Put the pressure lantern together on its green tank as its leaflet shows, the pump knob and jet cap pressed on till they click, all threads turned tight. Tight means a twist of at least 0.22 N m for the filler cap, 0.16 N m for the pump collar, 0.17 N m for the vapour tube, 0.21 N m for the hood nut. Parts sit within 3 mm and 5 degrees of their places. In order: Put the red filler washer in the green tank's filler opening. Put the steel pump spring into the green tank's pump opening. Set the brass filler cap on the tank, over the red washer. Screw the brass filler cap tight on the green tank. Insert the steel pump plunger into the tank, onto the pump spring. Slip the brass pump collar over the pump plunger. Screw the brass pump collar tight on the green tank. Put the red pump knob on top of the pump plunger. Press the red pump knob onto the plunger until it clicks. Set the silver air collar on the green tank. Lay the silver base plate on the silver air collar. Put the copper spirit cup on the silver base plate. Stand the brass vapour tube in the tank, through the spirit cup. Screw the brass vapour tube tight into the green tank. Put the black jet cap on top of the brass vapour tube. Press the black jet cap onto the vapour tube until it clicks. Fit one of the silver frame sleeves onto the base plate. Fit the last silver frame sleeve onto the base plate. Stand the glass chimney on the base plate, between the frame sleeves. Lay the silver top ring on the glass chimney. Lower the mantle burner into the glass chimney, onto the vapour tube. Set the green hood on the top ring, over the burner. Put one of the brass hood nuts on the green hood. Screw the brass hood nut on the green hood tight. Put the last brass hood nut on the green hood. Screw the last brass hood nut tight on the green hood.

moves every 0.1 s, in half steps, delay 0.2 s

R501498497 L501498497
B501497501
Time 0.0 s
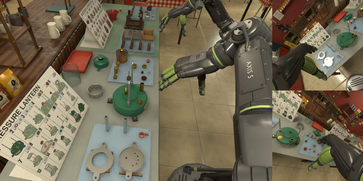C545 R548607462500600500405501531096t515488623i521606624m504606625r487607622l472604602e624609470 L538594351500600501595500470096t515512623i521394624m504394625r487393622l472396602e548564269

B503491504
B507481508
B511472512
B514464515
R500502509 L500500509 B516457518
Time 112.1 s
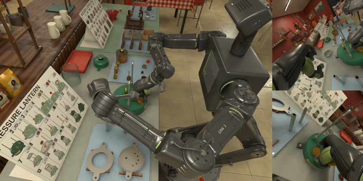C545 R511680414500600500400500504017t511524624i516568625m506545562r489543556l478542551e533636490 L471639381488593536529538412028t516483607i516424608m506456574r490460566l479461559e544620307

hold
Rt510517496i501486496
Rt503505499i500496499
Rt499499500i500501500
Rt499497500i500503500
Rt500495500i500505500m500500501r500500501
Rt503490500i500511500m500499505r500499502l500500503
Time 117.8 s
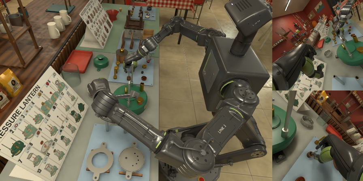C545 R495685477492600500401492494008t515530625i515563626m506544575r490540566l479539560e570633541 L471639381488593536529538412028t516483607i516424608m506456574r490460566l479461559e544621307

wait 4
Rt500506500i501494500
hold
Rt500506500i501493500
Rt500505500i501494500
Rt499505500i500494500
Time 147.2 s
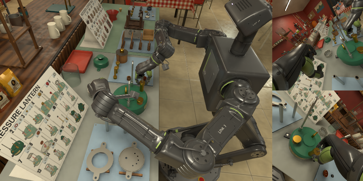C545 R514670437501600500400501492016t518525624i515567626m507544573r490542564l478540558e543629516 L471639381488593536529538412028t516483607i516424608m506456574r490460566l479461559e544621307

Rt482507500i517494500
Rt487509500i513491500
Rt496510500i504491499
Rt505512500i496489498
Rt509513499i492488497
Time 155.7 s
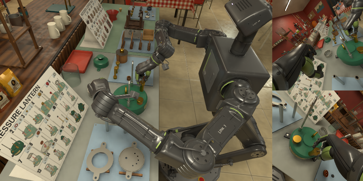C545 R514670437501600499400501492005t499532625i531558624m507544573r490542564l478540558e544629516 L471639381488593536529538412028t516483607i516424608m506456574r490460566l479461559e544621307

Rt512508499i494493497
Rt513509498i493493496
Rt513510497i492493496
Rt513511496i493491496
Rt512513497i493490497
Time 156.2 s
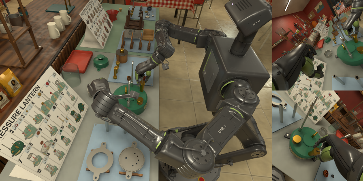C545 R514670437501600499400501492010t504528625i526562625m507544573r490542564l478540558e544629516 L471639381488593536529538412028t516483607i516424608m506456574r490460566l479461559e544621307

Rt511513497
Rt508514496
Rt503499499i499502500
Rt501496499i499505500
Rt500496500
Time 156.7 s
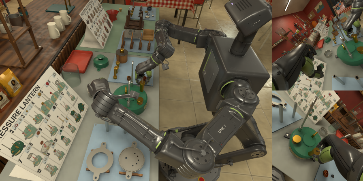C545 R514670437501600499400501492014t516526625i515566625m507544573r490542564l478540558e544629516 L471639381488593536529538412028t516483607i516424608m506456574r490460566l479461559e544621307

Rt493497500i505503500
Rt486501500i513498500
Rt482506500i516494500
Rt487509500i513491500
Rt496510500i504491499
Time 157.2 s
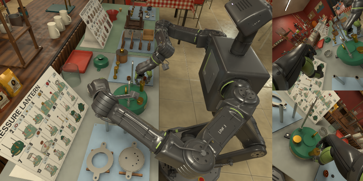C545 R514670437501600499400501492021t510522624i521570626m507544573r490542564l478540558e544629516 L471639381488593536529538412028t516483607i516424608m506456574r490460566l479461559e544621307

Rt505512500i496489498
Rt510513499i493488497
Rt511509500i494492498
Rt511508499
Rt511508499i494493497
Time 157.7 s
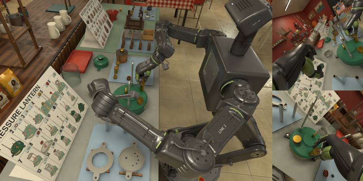C545 R514670437501600499400501492005t499532625i530559625m507544573r490542564l478540558e544629516 L471639381488593536529538412028t516483607i516424608m506456574r490460566l479461559e544621307

Rt512508498i493493496
Rt513509497i493493496
Rt513511497i493492496
Rt512512497i493491497
Rt511513497i494489497
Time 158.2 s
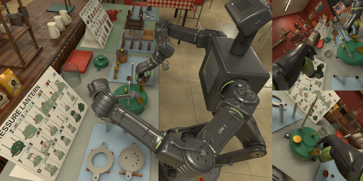C545 R514670437501600499400501492011t505527625i525563625m507544573r490542564l478540558e544629516 L471639381488593536529538412028t516483607i516424608m506456574r490460566l479461559e544621307

Rt509514496
Rt503500499i497501500
Rt501496500i499504500
Rt500495500i499505500
Rt496497500i503503500
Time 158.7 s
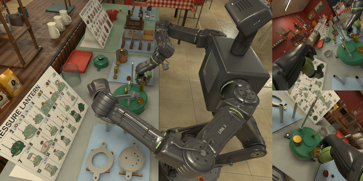C545 R514670437501600499400501492014t518526625i515566626m507544573r490542564l478540558e544629516 L471639381488593536529538412028t516483607i516424608m506456574r490460566l479461559e544621307

Rt488500500i510500500
Rt483505500i516495500
Rt483508500i515492500
Rt492509499i508492499
Rt502511499i499490498
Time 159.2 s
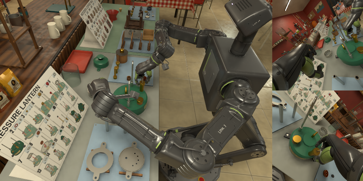C545 R514670437501600499400501492019t506523625i525569626m507544573r490542564l478540558e544629516 L471639381488593536529538412028t516483607i516424608m506456574r490460566l479461559e544621307

Rt509513499i493488497
Rt510512499i493488497
Rt511508500i494492498
Rt511507499
Rt512507499i493493497
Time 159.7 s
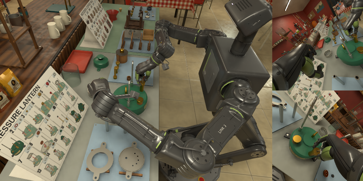C545 R514670437501600499400501492004t500532624i530559625m507544573r490542564l478540558e544629516 L471639381488593536529538412028t516483607i516424608m506456574r490460566l479461559e544621307

Rt513508498i492493496
Rt514509498i492492496
Rt514510497i493491496
Rt513512497i494490497
Rt511513496
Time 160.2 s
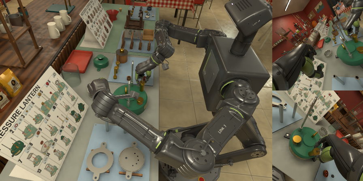C545 R514670437501600499400501492010t504528625i524563625m507544573r490542564l478540558e544629516 L471639381488593536529538412028t516483607i516424608m506456574r490460566l479461559e544621307

Rt509514497
Rt503498500i498502500
Rt502495500i499505500
Rt499495500
R502500502t492498500i507502500
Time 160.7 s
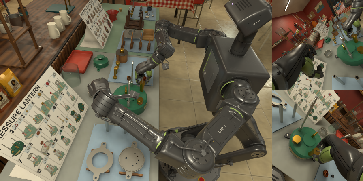C545 R514670437501600499400501492015t516526625i515567626m507544573r490542564l478540558e544629516 L471639381488593536529538412028t516483607i516424608m506456574r490460566l479461559e544621307

Rt485502500i514497500
Rt483507500i517493500
Rt488509499i511492499
Rt497510500i502491499
Rt506512499i495488497
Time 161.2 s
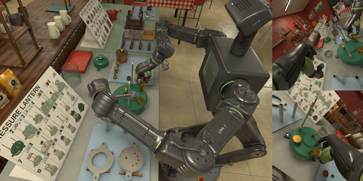C545 R514670437501600499400501492017t502524625i529567626m507544573r490542564l478540558e544629516 L471639381488593536529538412028t516483607i516424608m506456574r490460566l479461559e544621307

Rt510513499i492487497
Rt511508500i494492498
Rt511507499i494492497
Rt512508499i494492497
Rt512509498i493492496
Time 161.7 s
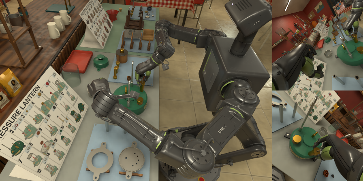C545 R514670437501600499400501492005t500532625i530559625m507544573r490542564l478540558e544629516 L471639381488593536529538412028t516483607i516424608m506456574r490460566l479461559e544621307

Rt513510497i493492496
Rt513511497i493491496
Rt512512496i493490496
Rt511513496
Ri497488497
